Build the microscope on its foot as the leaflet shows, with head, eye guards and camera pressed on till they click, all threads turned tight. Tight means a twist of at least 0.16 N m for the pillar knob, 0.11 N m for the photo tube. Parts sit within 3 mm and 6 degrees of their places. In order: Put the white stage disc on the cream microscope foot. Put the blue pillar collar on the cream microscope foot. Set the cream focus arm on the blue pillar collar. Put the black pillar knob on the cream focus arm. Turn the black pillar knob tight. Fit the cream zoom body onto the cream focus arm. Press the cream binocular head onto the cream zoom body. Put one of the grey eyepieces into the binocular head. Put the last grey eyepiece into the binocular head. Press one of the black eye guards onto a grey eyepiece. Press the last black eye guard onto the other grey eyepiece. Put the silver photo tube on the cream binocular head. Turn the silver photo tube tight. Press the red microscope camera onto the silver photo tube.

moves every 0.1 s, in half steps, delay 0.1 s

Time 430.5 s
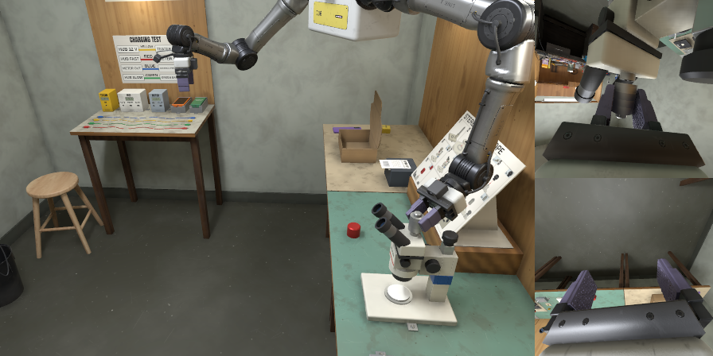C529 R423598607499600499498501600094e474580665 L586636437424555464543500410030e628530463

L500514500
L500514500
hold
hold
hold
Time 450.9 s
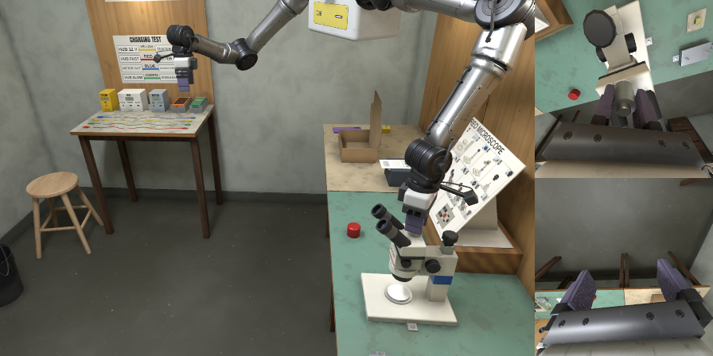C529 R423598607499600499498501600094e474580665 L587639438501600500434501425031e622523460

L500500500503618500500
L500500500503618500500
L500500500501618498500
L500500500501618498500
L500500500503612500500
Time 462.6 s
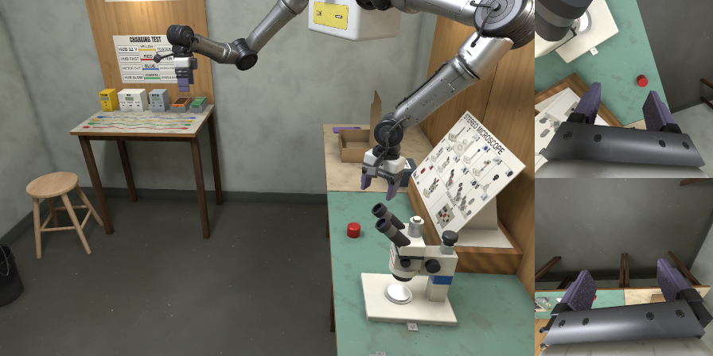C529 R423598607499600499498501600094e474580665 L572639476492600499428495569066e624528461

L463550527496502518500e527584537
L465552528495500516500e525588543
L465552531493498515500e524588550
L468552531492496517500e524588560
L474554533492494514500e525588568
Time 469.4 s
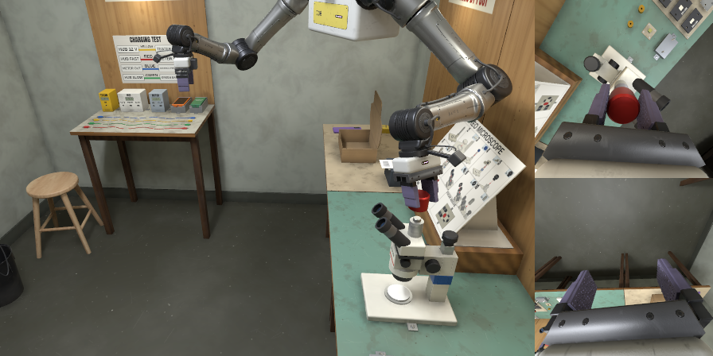C529 R423598607499600499498501600094e474580665 L587622436516592465408501460043e644575503

L500516500
hold
hold
L499500502
hold
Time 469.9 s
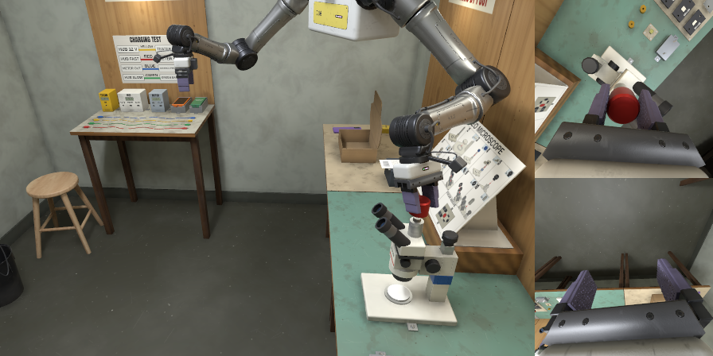C529 R423598607499600499498501600094e474580665 L587625435517592465409501459043e643576503

hold
hold
L501510498
L501520498
L502520501
L500514500
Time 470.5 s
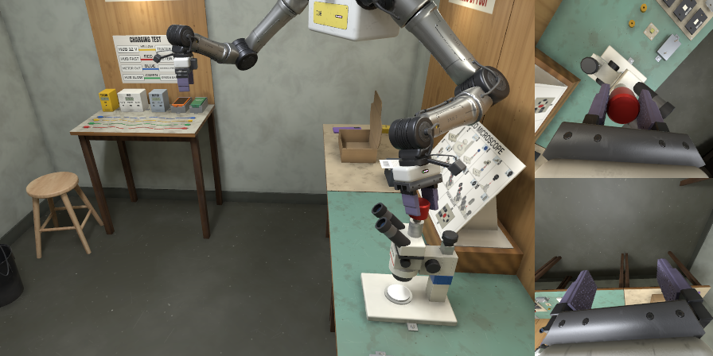C529 R423598607499600499498501600094e474580665 L588627435517592465409501460043e643577503

L501512498
L500512500
L501516498
L502520497
L502526497
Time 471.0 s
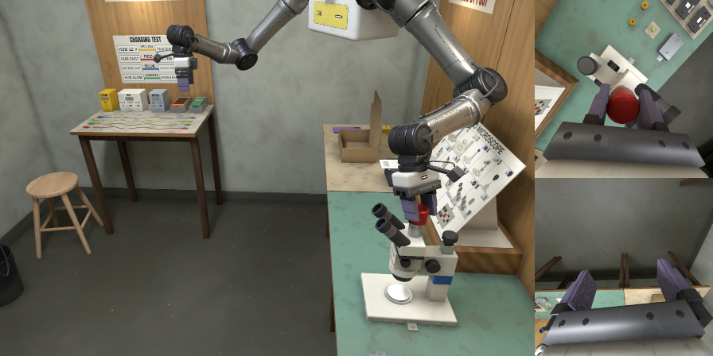C529 R423598607499600499498501600094e474580665 L588630435516592465409501460043e642578504

L502534497500500500500
L504534498
hold
L504534501
hold
L503524502
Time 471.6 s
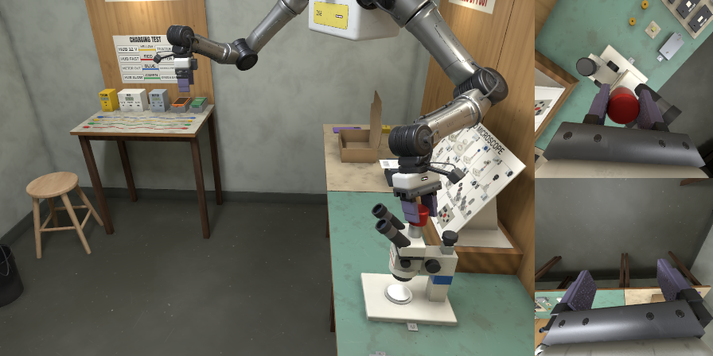C529 R424598607499600499498501600094e474580665 L588631434517593466408502460043e642577503

L503516505e498510509
L502506504e498506509
L502500504e500500503
L502498501e500498500
hold
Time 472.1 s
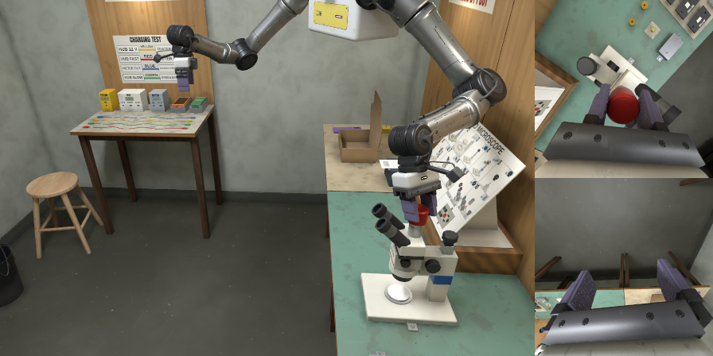C529 R423598607499600499498501600094e474580665 L588631435516592465408501460043e642578504

hold
L500500500
L500504500503500500515
hold
L502504501
hold
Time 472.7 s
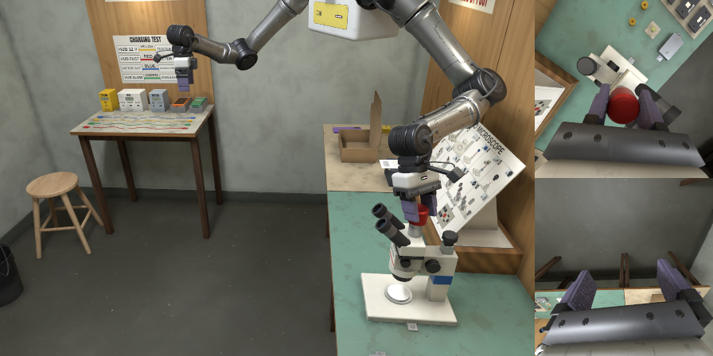C529 R423597607499600499498501600094e474580665 L588631435517592465408501460043e642578504

hold
L500502500500500500500
hold
hold
hold
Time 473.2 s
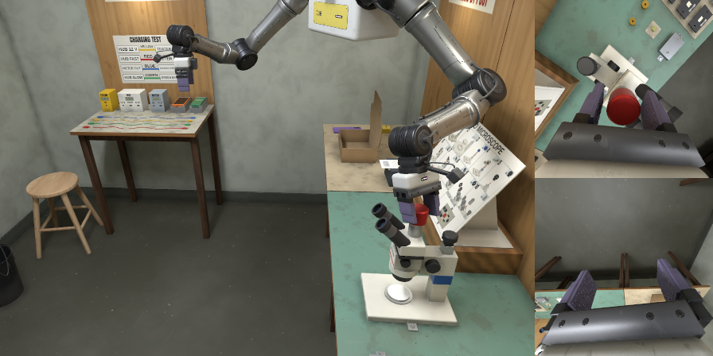C529 R423597607499600499498501600094e474580665 L588631435517592465408501460058e642578504

L497480508
L492458519500500500537
L491440534
L490436548
L495452567e522498527
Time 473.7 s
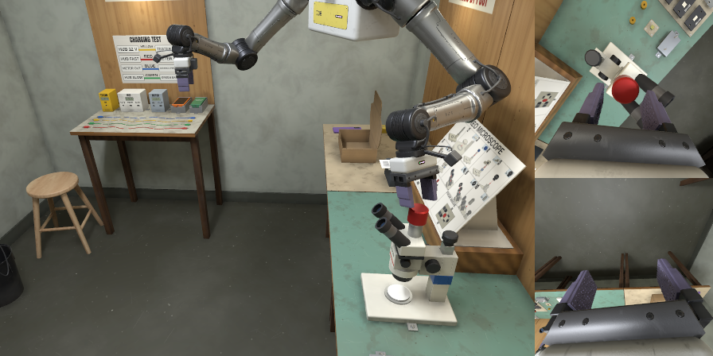C529 R423597607499600499498501600094e474580665 L586621441516592465408501460058e644576505

L499472578e522504540
L503484571e519504538
L502490550
L501496524
L501500508
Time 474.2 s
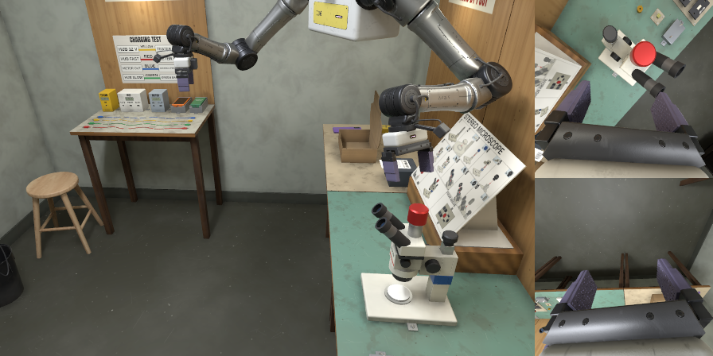C529 R423598607499600499498501600094e474580665 L586615457516592465408501460094e650576513

hold
hold
hold
hold
hold
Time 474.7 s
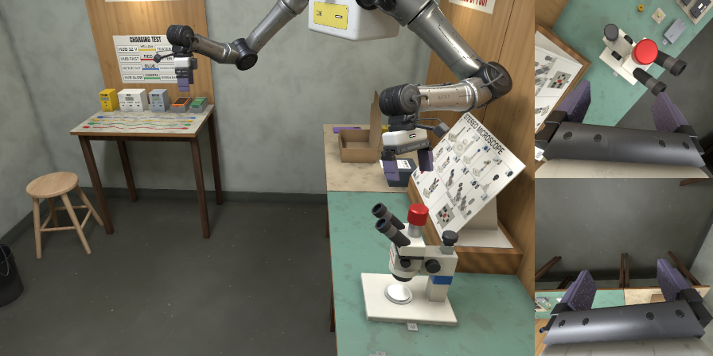C529 R423598607499600499498501600094e474580665 L586615458517592465408501460094e650576513

hold
hold
hold
hold
hold
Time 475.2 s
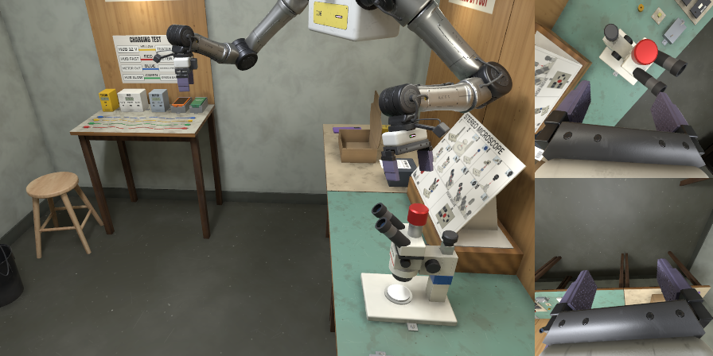C529 R423598607499600499498501600094e474580665 L586615458517592465408501460094e650576513

done
